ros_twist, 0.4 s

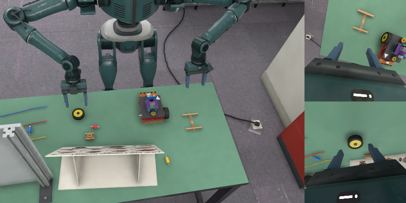R 439 -304 67, 42 0 -91, 0 100 -1, 76. L 443 271 155, 31 3 -95, 8 -100 -1, 72. Base. Camera 1193 -172 1194, -53 17 -83, 17 98 9

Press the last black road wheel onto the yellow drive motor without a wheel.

right_twist: {linear: {x: 0.019, y: 0.001, z: -0.047}, angular: {x: 0.00, y: 0.00, z: 0.00}}
right_gripper: {position: 0.076}
left_twist: {linear: {x: 0.000, y: 0.000, z: 0.000}, angular: {x: 0.00, y: 0.00, z: 0.02}}
left_gripper: {position: 0.072}
cmd_vel: {linear: {x: 0.000, y: 0.000}, angular: {z: 0.000}}
